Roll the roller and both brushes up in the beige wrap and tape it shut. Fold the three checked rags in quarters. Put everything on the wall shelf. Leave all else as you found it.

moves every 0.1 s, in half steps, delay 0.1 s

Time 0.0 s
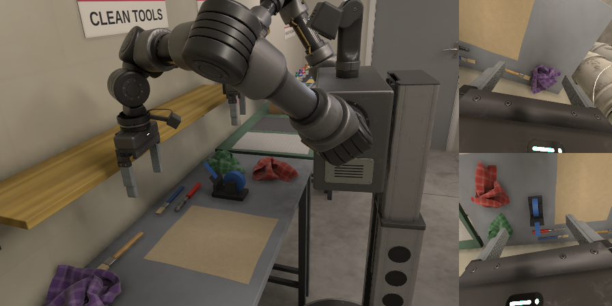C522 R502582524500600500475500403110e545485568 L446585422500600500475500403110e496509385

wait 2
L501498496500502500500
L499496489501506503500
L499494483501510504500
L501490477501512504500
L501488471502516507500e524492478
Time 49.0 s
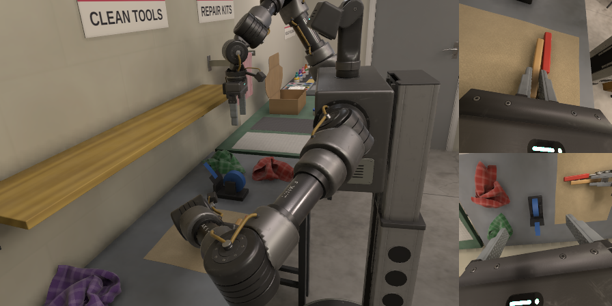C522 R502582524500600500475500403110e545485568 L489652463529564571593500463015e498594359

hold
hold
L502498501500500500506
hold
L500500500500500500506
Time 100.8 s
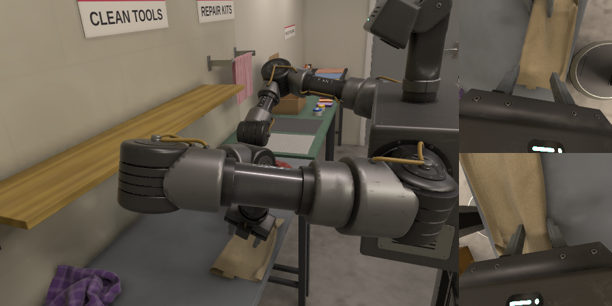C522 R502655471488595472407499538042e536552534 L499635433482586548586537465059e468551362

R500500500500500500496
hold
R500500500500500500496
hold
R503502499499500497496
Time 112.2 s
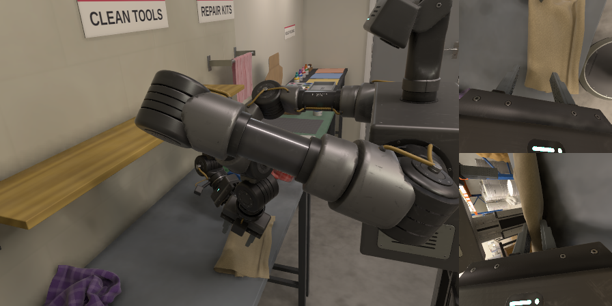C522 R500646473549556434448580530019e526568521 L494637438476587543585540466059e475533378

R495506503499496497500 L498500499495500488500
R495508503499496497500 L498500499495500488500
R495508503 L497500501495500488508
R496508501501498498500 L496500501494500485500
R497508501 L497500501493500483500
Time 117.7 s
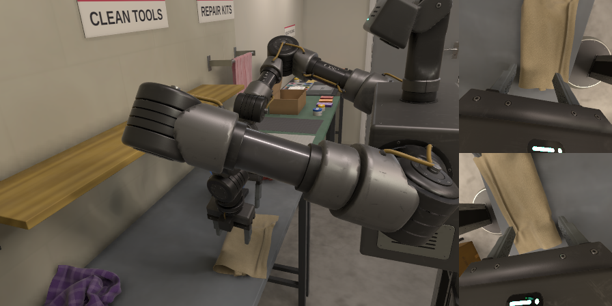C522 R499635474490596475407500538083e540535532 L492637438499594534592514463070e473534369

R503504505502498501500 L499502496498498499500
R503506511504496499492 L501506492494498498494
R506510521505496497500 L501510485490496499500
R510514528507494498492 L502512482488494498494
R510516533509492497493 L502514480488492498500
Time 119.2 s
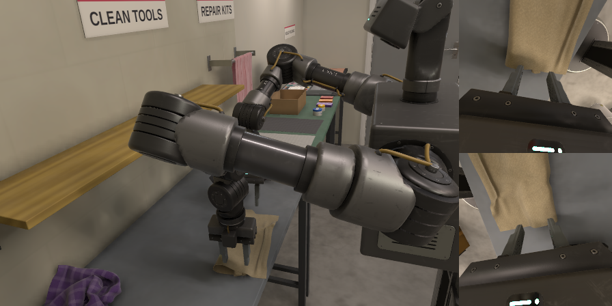C522 R505648493498600491403500524046e540543537 L493649426502600508597500476046e472540377

R500534500 L501526498e490532497
R501526498 L501520498e489538494
R501516498 L501514498e492528493
R500506500 L500506500
hold
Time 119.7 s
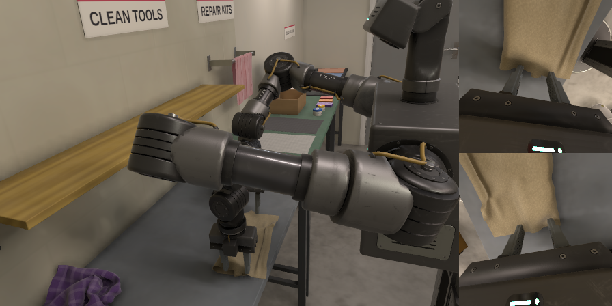C522 R505654493497600492403499524046e539548536 L493654425502600508597500476046e470547376

hold
hold
hold
L500496500
R501500498 L502492501501498498500
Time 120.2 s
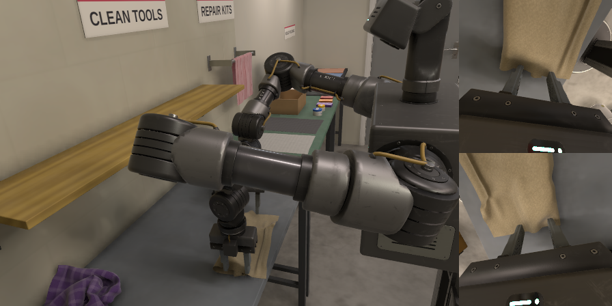C522 R505654493497600492403499524046e539548537 L493654425502600508597500476046e470547376

R501500498499500497500 L501486503
R499500497 L503482505
R499500497 L503490509
L505502512
R502502501 L503512509
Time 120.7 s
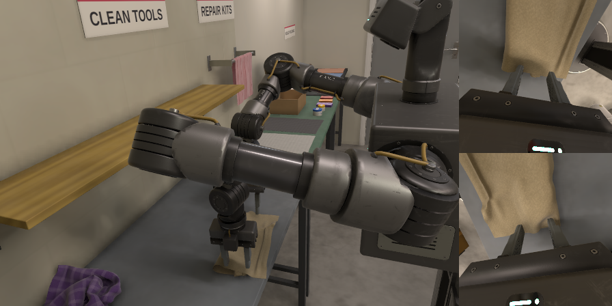C522 R505654492498600491403501524046e539548536 L494651427502600508597500476046e471545377

L501518504
R500502500 L500516500
L500510500
hold
L500502500
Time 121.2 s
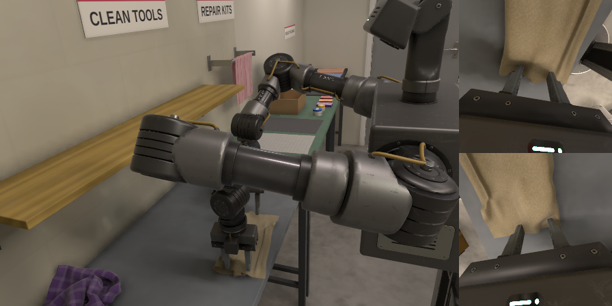C522 R505654492498600491403501524046e538548536 L494654428502600508597500476046e471548378

hold
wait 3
R500502500 L501502498
R500504500 L500504500
R500506500 L500504500
R500506500 L500504500
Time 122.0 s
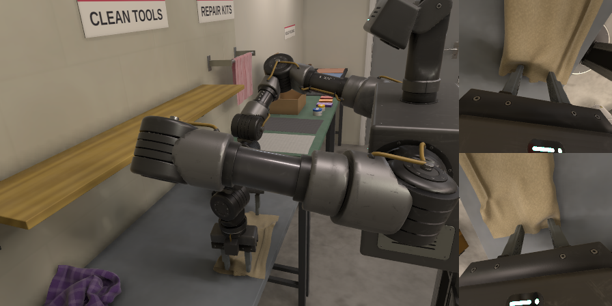C522 R505655493498600491403501524046e538549536 L494655428502600508597500477046e470549378

R500506500 L502504501
R500504500 L502504501
R500504500 L500506500
R501504498
R501506498 L500504500
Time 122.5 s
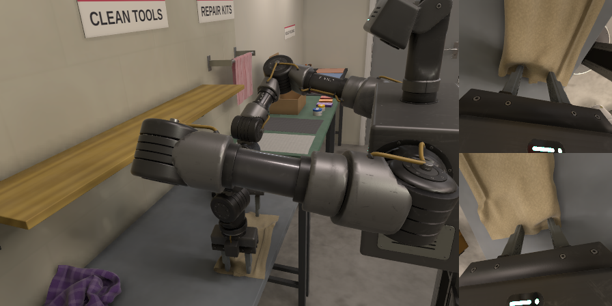C522 R505657492498600491403501524046e538550536 L494657428502600508597500477046e470550378

R500506500500500500495 L501504498500500500494
R503506499 L503506499
R504506499500500500490 L503504499500500500490
L503504499
R506504500501500498493 L503506499500500500493
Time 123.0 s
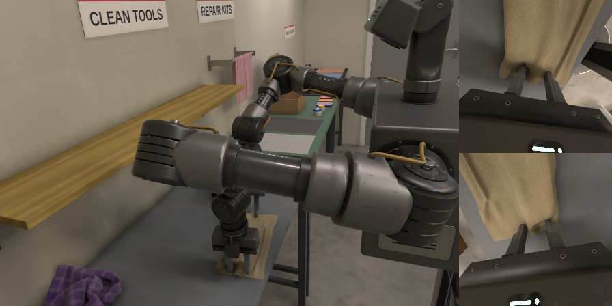C522 R505657492497600492403499524036e538550536 L495657428502600509597500477036e470550378

L504504499
R504506499499500497495 L503504499500500500495
R506506500 L503504499
R507506498498500499494 L503504499500500500495
R507504498 L504506499
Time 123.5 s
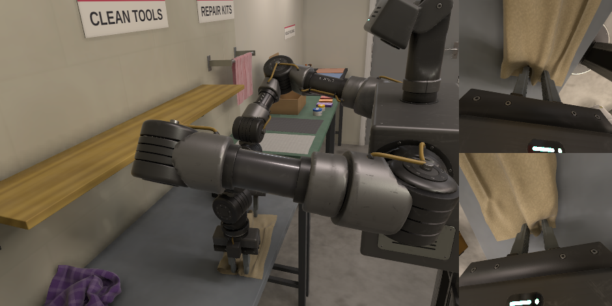C522 R506657492497600491403499524019e538550537 L495657427503600509597500476019e470550378

R507506498501500498495 L504504499500500500494
R506506500 L505504497
R506504500499500497493 L503506499500500500493
R506506500499500497493 L505504497500500500493
R506506500 L507506498
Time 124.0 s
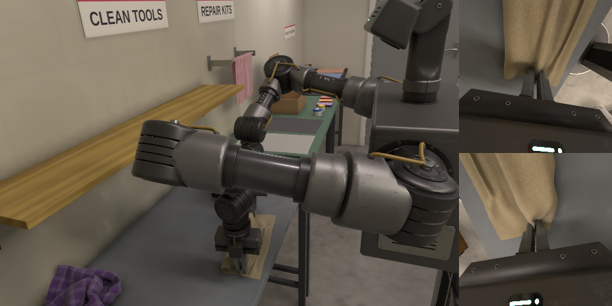C522 R507657492497600491403500524005e539550537 L496657427502600509597500476007e470550379

R509506499 L505506497
R509506499501500498495 L505504497
R506504500
hold
R502506501
L503506499
hold
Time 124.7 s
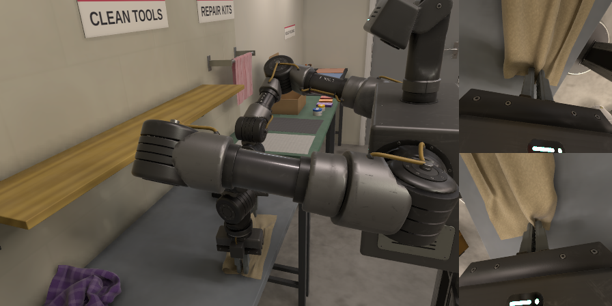C522 R508657492498600492403500524003e539550537 L497657427502600509597500476007e470551379

hold
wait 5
R502502501 L500502500499500497500
R504498499499500497500 L500498500
R504490499499500496500 L498490499499502496500
R504482499500500494500 L498482499497502495500
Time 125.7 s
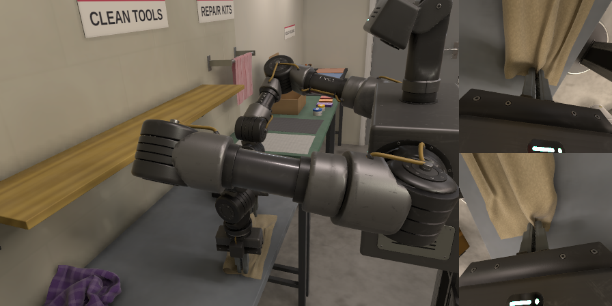C522 R508656492499600491403502524003e539550537 L497656427504600508597498476004e470550378

R503478497498502493500 L496480499497502495500
R506478496498502493500 L498480499498502493500
R508480496498502493500 L496480499498504493500
R509480497498504493500 L494480498498504493500
R512480495496506492500 L494482498499504491500
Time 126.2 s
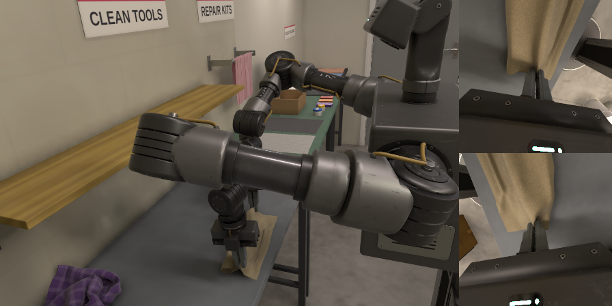C522 R510650491505599489404508527003e540546537 L496650427510599506596492473004e471546375

R513482494496506492500 L496482499501504492500
R513484494496504492500 L496482499501506492500
R513482494496506492500 L494482498499506491500
R513482494496506492500 L495482496499506491500
R513482494496508492500 L497482497499506491500
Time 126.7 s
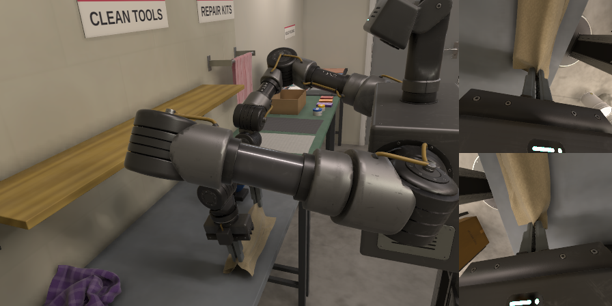C522 R513646489511598486406516531003e541544538 L495646426518598505593484468004e471544371

R513482494494508492500 L497482497499508491500
R513484494494510492500 L497482497497510491500
R515484492495510490500 L497480497497510491500
R515484492495508490500 L497482497497508491500
R511488493496508494500 L497486497498506493500
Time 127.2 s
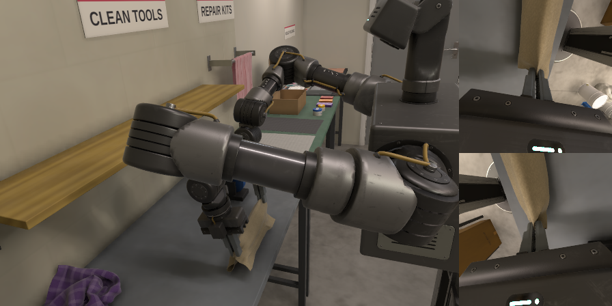C522 R517641487518596480411525538003e543543540 L494640425527596501589475461004e471541370

R506492496497506497500 L499492497499504496500
hold
R502498501 L500498500
hold
hold
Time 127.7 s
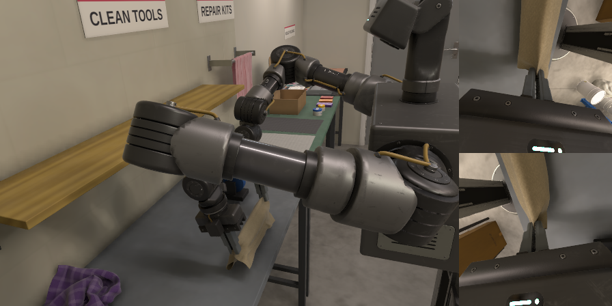C522 R518640487519596478412526540003e544543541 L494639425529596500588473460004e471541370

hold
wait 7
R501504498499500497500 L500502500498500499500
R501508498499500496500 L500506500497500497500
R500512500498500493500 L500514500496500492500
R498516499495498490500 L501518498495500490500
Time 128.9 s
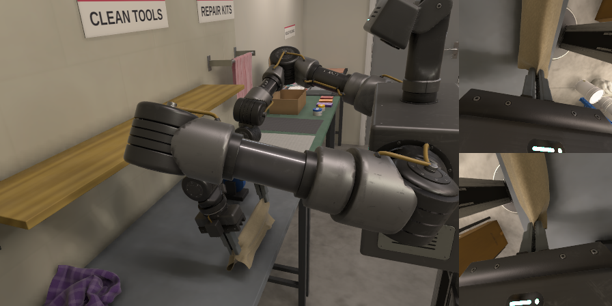C522 R518642486521595477413529540003e543544540 L494641425532595499587470460004e471542372

R498518499494498487500 L498518499495498488500
R496516501494500487500 L496516501495498488500
R493514502494500487500 L493514502495498488500
R492512504494498487500 L491512503496498486500
R490510505494498487500 L488510505494498485500
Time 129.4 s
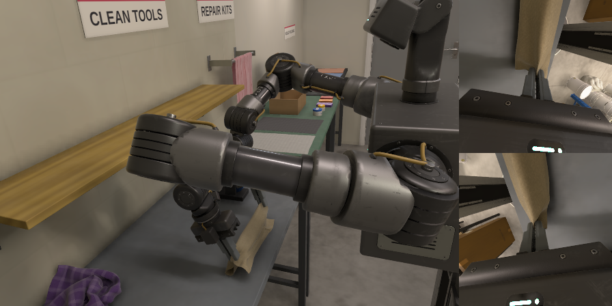C522 R516646487533590472417542536003e539549537 L492645426543590495583459463004e470548375

R490510505494500487500 L488510505494498485500
R490510505494500487500 L488512505495498488500
R491510503494500487500 L488512505495498488500
R491510503494498487500 L490510505495498488500
R488510505495498490500 L487510506497498489500
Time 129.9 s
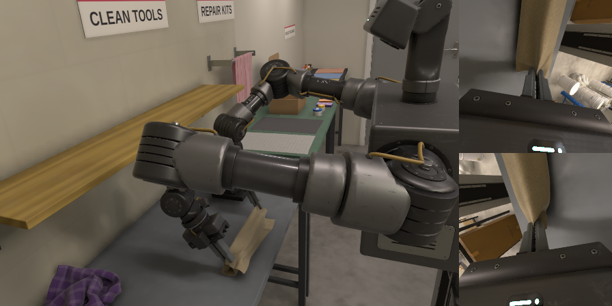C522 R513649488544584467422554533003e534554532 L489648427554584492578447467004e470553381

R488510505495500490500 L487510506497498491500
R488510505495500490500 L488512505495498490500
R488510505495500490500 L488512505497498491500
R488510505496500492500 L487512506497498491500
R491510503496500492500 L487512506497498491500
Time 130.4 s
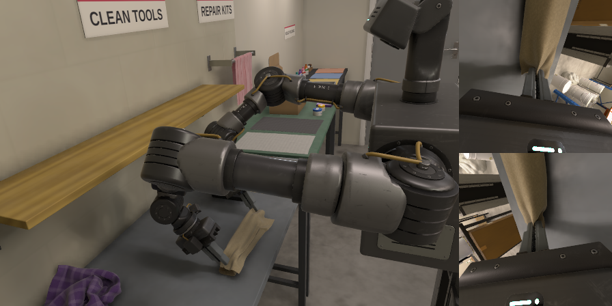C522 R510651489551578463427562530003e529558524 L485651429562578491573439470004e472558388

R492512504496500492500 L490512505496498492500
R492510504498498493500e483524474 L492510504497500495500
R495508503e489518482 L493508502
R500504500501500498500e496508492
R501502503 L500502500500500500500
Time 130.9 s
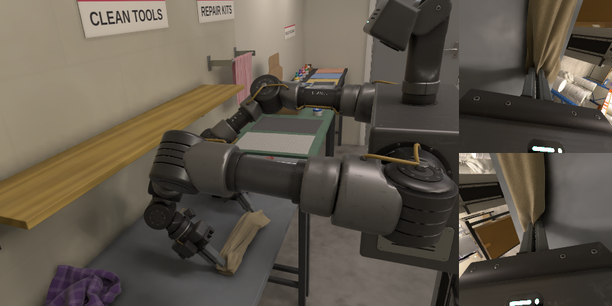C522 R508653490554575462430566528003e526562519 L483653430565575490570435472004e473561393

R502502501500500500500 L503502499
hold
hold
hold
hold
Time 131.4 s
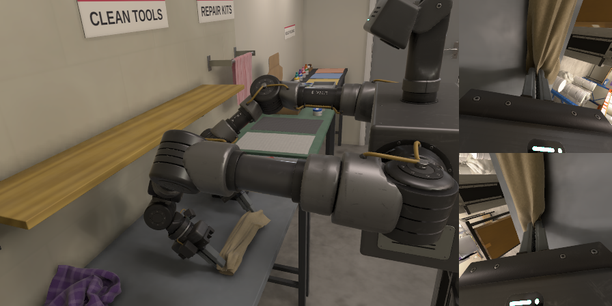C522 R508653489554575461430566528003e526562520 L483653429566575490570435472004e473561393

R499500504 L498500499
R497498503501500503500 L496498501
R494496504 L493494502501500503500
R492492506503500505500 L491492503503500505500
R490490505503498505500 L491490503502500507500
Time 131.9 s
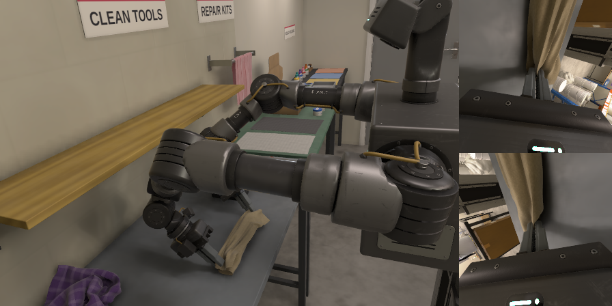C522 R507652490552576462429564529003e526561520 L482652430564576491571436471004e473560393

R490492505502498507500 L491492503502500507500
R488496505502500507500 L488494505504498506500
R485498506504500508500 L485498506504498506500
R484498505504500508500 L485498506504500508500
R484498505503500509500 L485500506506500508500
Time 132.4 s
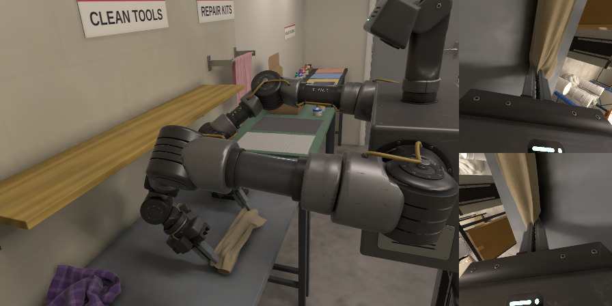C522 R503651492548580465424558530003e527559521 L479651431559580494575442470004e473558391

R485502506503500509500 L485502506506498508500
R487504506504500508500 L485504506504498508500
R488508505502500507500 L488508505504498508500
R488510505502500507500 L488510505504498506500e495510490
R492508504503500505500 L492508504505500504500e495514490
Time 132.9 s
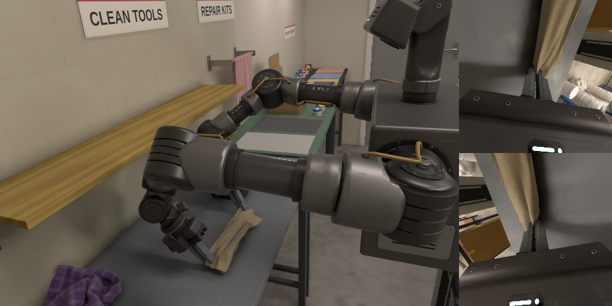C522 R500653493542585467420552531003e528559522 L475653433554584498580448468004e472558388

R495504503 L495504503503500503500
L498502499
hold
L500500500
hold
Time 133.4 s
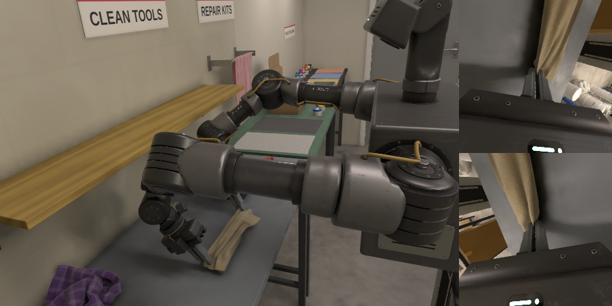C522 R499653494541585467420550532003e528559522 L474653433553585500580450468004e471559387

hold
hold
hold
hold
hold
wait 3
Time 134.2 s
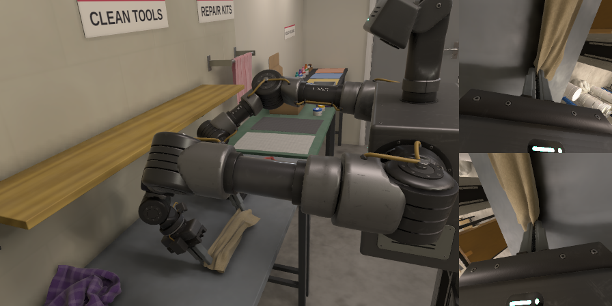C522 R499653494541585467420550532003e528559522 L474653433553585499580450468004e471559387

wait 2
R503500499500500500521 L503500499500500500520
R504500499 L503498497
R504498499 L505498497
R505498497 L504498499
R505498497 L504498499
L503498499
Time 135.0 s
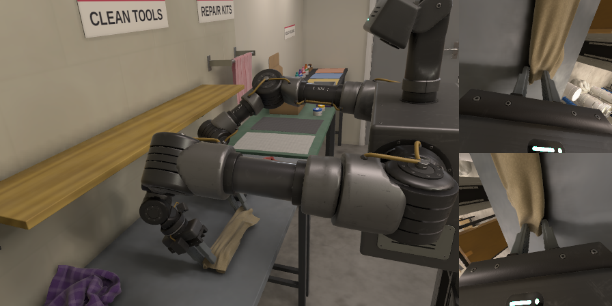C522 R500653493541585467420550532024e528558523 L475653433553585499580450468024e471559386

R501496504501500503500 L497496495501500503500
R500494513505500504500 L490494491501500504500
R501490521508498507500 L484490484502500507500
R502486526510498509505e515488524 L483486480505500512505
R503478518510498514500e524482535 L490478484507500517500
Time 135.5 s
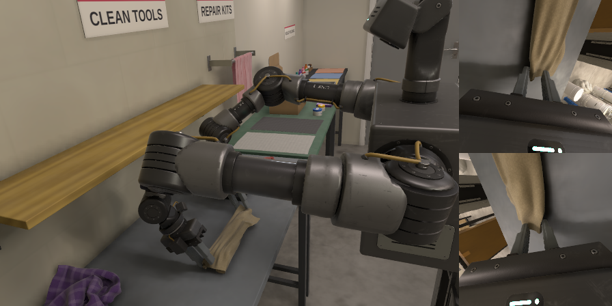C522 R500652497537588471418546533024e531556527 L473651430549587500582454467024e470556381

R505474504508500520511 L500472494508500520511
R506468494507500523500 L508468501510500522500
R507468492507500523506 L512468502510500522506
R506470487506502521500 L513470504508500520500
R503470484505502518509 L513472506507500517509
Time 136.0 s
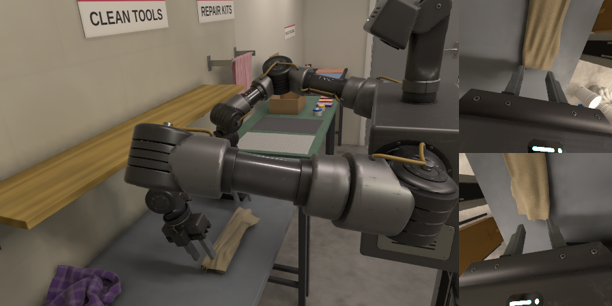C522 R502644497520596478411527536041e540548537 L474644429531595508589473464041e469547369

R502474480503500516500 L515474511505500516500
R502478475502500513509 L518478516504500514509
R499480472502500513500 L519480519505500512500
R497480472502500513509 L519480519505500510509
R499480472503500511500 L519480519503500509500
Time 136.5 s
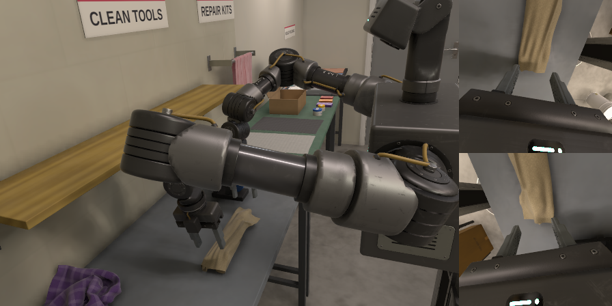C522 R502638490505598481408512537066e543544539 L478637433518598512592488463066e471542368

R497480470503500511508 L519480519503500511508
R499480472503500511500 L519480519505502512500
R500480473503500511504 L517480518503502511504
R499484479501500509500 L515484513501500509500
R499490485503500505500 L510490509503500505500
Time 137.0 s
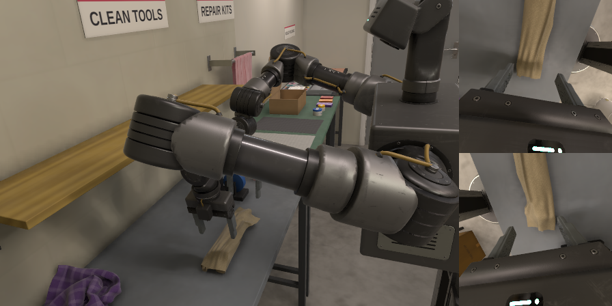C522 R502632483495598483407501537080e543540538 L483632438508599515593498462080e473537372

R498496493501500503500 L504496506
hold
R500500500
hold
R502500501500500500496 L501500498500500500496
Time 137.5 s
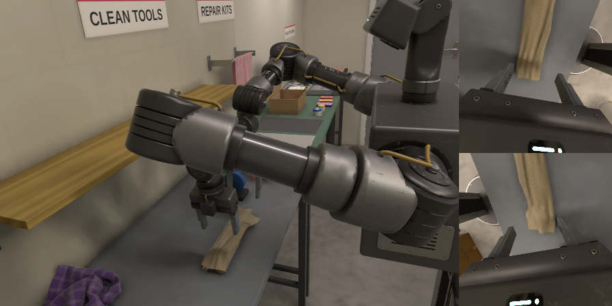C522 R501631482493598484407499537080e542540537 L484631439507598516593500462080e473537372

R503506505 L499506496
R503512509503500499486 L499512491497500501486
R505522516 L499522485495500503500
R508528521505500497490 L499530479495500503489
R508532526505500497500 L499534477495500503500
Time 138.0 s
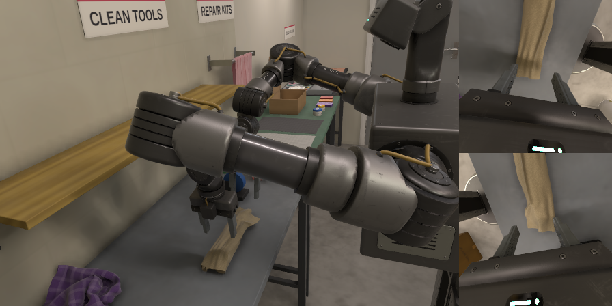C522 R502635484494599485407500537059e542542538 L484635436505599514593500463059e472539372

R507532523505500497489 L497534476495500503490e496512501
R507532523505500497500 L497536476495500503500e497510503
R507532523505500497495 L499534479495498503495e495516503
R506534521505500497500 L500534481496498501500
R505538516 L499538485496500501500
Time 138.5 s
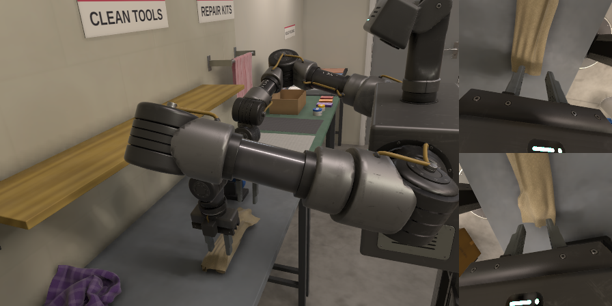C522 R504644491496599490407500537040e541547539 L483644430503600509593500463040e471544372

R502540507 L499538491
R501540503 L501536498
R500530500502500501500 L501526503
R500518500 L502516501
R501508498 L500508500
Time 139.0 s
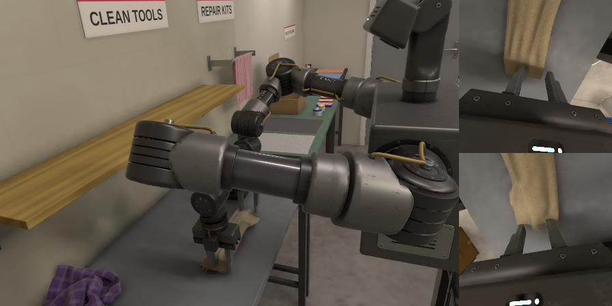C522 R504653492497600492407500537040e540553539 L483653429503600508593500463040e469550374

hold
L500500500
hold
hold
hold
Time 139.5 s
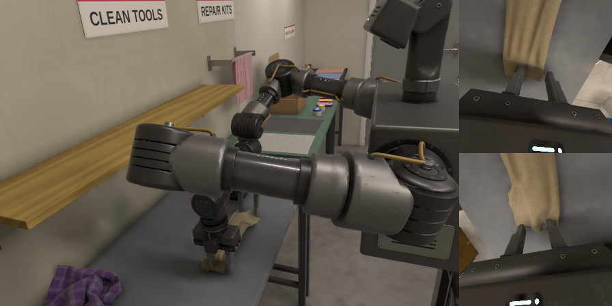C522 R504654492497600492407500537040e540554539 L483654429503600508593500463040e469550374

hold
hold
R500502500499500502500 L500502500501500503500
R499504497501500503500 L500504500503500505500
R497504497503500505500 L500504500504500508500
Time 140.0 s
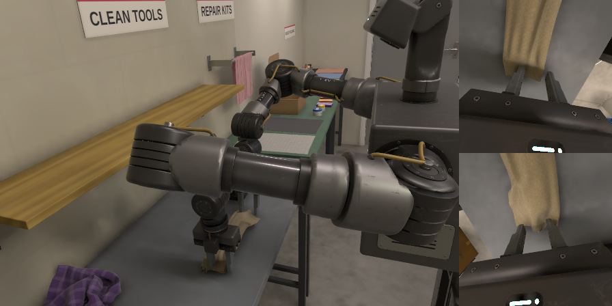C522 R504654492496600492407499537040e540554539 L483654429502600508593501463040e469550374

R497504495 L500504500504500508500
hold
hold
R499500502
L500500500
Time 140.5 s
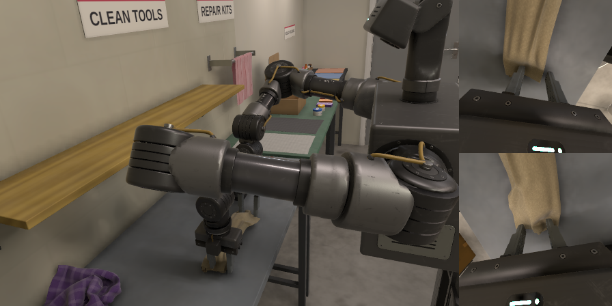C522 R504655491494600493407497537040e539554539 L483655429498599510593506463040e469551374

hold
hold
R500502500 L500502500
R500506500 L500504500
R500506500 L500504500
R500504500 L500504500
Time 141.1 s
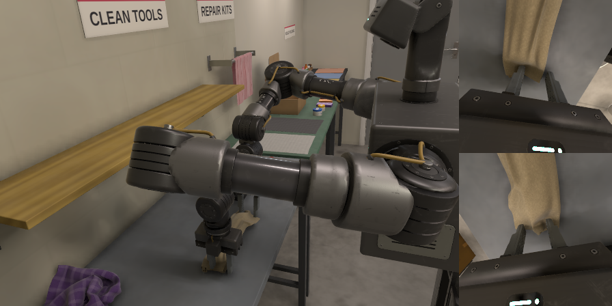C522 R504656492494600493407497537040e539555539 L483656429498599510593506463040e469551374

R502504501 L500504500
R503506499 L500504500
L500504500
R500504500 L500504500
L498504499
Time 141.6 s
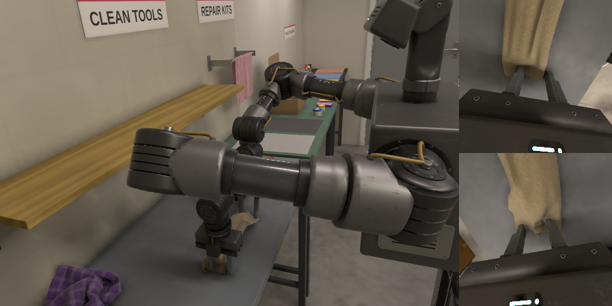C522 R504657492494600493407497537040e539556539 L483657429498599510593506463040e469552374

R500504500500500500495 L500504500500500500496
R502506501
hold
L499504502
R503504499501500498496 L500504500500500500495
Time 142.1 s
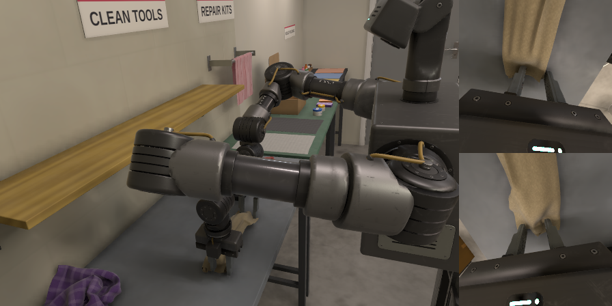C522 R504657492493600493407496537035e539556539 L483657429498599510593506463036e469552374

R504506499
hold
hold
R502504501500500500495 L500504500500500500495
hold
R503506499
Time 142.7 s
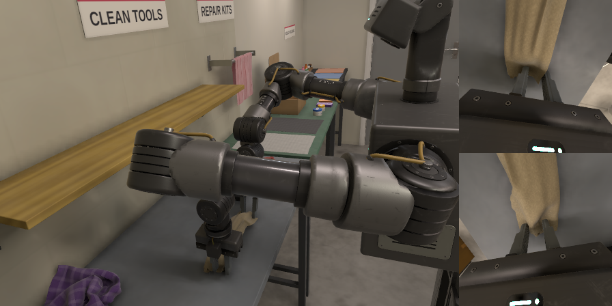C522 R504657491492599493407495537027e539556539 L483657429498599511593506463026e469552374

L500506500
R504506499499500497495 L500504500498500499496
L501504498
hold
hold
